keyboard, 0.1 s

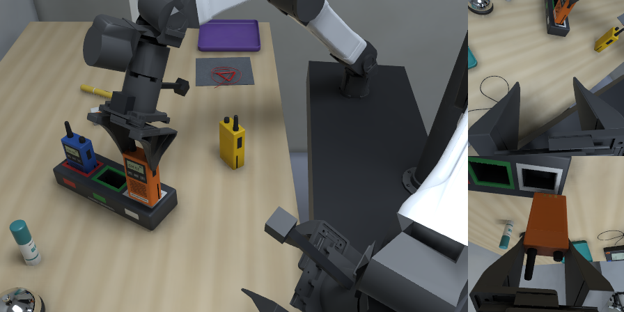R -155 517 581, -27 86 -44, 87 1 -50, 54. L 41 464 330, -50 63 59, 47 -37 80, 75. Camera 671, 0 66 75, 100 -1 0

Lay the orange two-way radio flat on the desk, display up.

R> d11 r1 s19 k4 q1 j2 x1
